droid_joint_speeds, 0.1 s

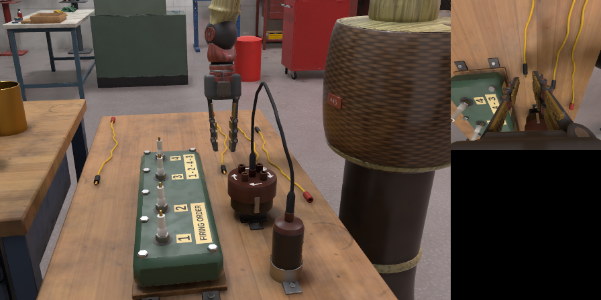R joints 19 29 54 88 44 15 -140, 462 -99 82, 3 17 -98, -97 22 0, 31. Torso joints 465. Base. Camera 803 908 512, -30 -87 -39, -95 32 0

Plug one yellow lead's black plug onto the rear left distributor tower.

[0.06, 0.13, 0.13, -0.23, 0.06, -0.02, -0.13, 0.77, 0.000, 0.000, 0.000, 0.00]
